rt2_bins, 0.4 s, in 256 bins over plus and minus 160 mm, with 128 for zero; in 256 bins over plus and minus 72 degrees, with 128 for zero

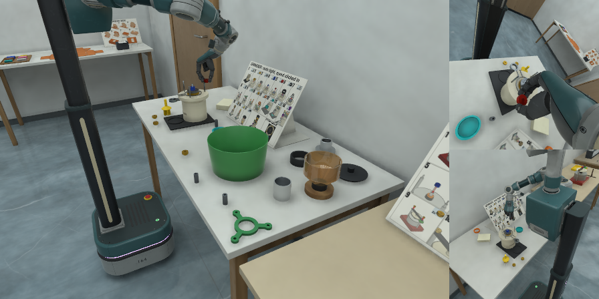R 449 -147 969, -1 0 -100, -61 79 0, 18, tips 15 29 125, 24 60 126, 6 62 125, -10 42 56, -22 42 51. Base. Camera -42 -1395 1333, 36 80 -48, 90 -43 -4

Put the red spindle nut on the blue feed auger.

0 118 157 136 128 128 175 248 128 128 128 128 128 128 128 127 128 128 128 128 128 128 128 128 128 128
